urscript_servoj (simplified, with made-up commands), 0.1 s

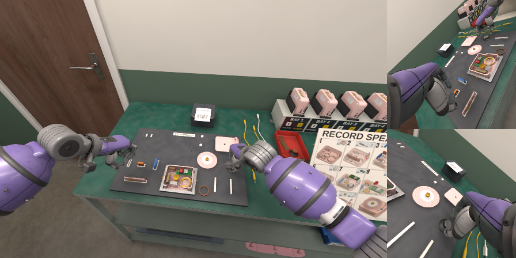R joints 39 31 -49 93 19 -60 39, 493 -122 48, 0 0 -100, 99 17 0, 17, tips 15 24 124, 15 70 126, 6 44 74, -10 40 66. L joints 19 57 -20 113 57 -56 -2, 414 263 136, 0 0 -100, -86 51 0, 6, tips 18 -32 107, 18 -62 108, 6 -44 74, -10 -40 66. Torso joints 525. Base. Head 5 45. Camera 102 6 624, 71 6 -70, 8 -100 0
right: servoj([0.6880, 0.5393, -0.8603, 1.6192, 0.3328, -1.0493, 0.6763])
right: rq_move(209)
right: set_thumb([0.015, 0.024, 0.124])
right: set_index([0.015, 0.070, 0.126])
right: set_middle([0.006, 0.044, 0.074])
right: set_ring([-0.010, 0.040, 0.066])
left: servoj([0.3241, 1.0032, -0.3429, 1.9645, 1.0025, -0.9828, -0.0301])
left: rq_move(239)
left: set_thumb([0.018, -0.032, 0.107])
left: set_index([0.018, -0.062, 0.108])
left: set_middle([0.006, -0.044, 0.074])
left: set_ring([-0.010, -0.040, 0.066])
set_torso([0.525])
set_base([0.000, 0.000, 0.0000])
set_head([0.0801, 0.7810])

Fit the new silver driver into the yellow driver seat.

right: servoj([0.6727, 0.5256, -0.8652, 1.5896, 0.2946, -1.0187, 0.6869])
right: rq_move(208)
right: set_index([0.014, 0.070, 0.125])
right: set_middle([0.006, 0.043, 0.074])
right: set_ring([-0.010, 0.040, 0.065])
left: rq_move(240)
left: set_ring([-0.010, -0.040, 0.065])
set_base([0.000, 0.000, -0.0001])
